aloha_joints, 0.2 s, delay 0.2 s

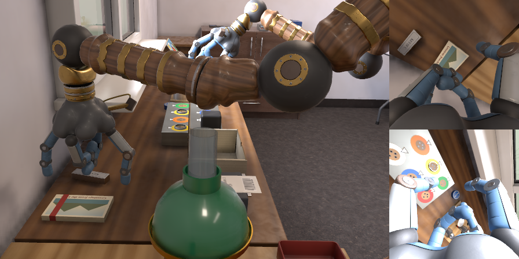R joints 61 19 -43 102 37 -78 42, 753 -416 206, 64 24 -73, 53 -82 20, 78, tips 0 -62 179, 47 0 179, 0 35 179, 26 0 113. L joints 24 41 -37 63 25 -97 15, 796 294 99, 0 -4 -100, -99 -12 1, 163, tips 0 80 179, -14 0 153, 0 -102 179, 26 0 113. Torso joints 449. Base. Camera 367 916 494, 27 -89 -37, -95 -30 2
[0.425, 0.711, -0.640, 1.105, 0.445, -1.692, 0.267, 0.83, 0.000, 0.080, 0.179, -0.014, 0.000, 0.153, 0.000, -0.102, 0.179, 0.026, 0.000, 0.113, 1.062, 0.333, -0.743, 1.777, 0.648, -1.365, 0.729, 0.40, 0.000, -0.062, 0.179, 0.047, 0.000, 0.179, 0.000, 0.035, 0.179, 0.026, 0.000, 0.113, 0.449, 0.000, 0.000, 0.000]

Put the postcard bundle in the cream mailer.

[0.397, 0.746, -0.658, 1.019, 0.425, -1.643, 0.237, 0.83, 0.000, 0.080, 0.178, -0.016, 0.000, 0.151, 0.000, -0.102, 0.179, 0.026, 0.000, 0.113, 0.961, 0.355, -0.720, 1.689, 0.463, -1.258, 1.051, 0.40, 0.000, -0.062, 0.179, 0.047, 0.000, 0.179, 0.000, 0.035, 0.179, 0.025, 0.000, 0.113, 0.449, 0.000, 0.000, 0.000]
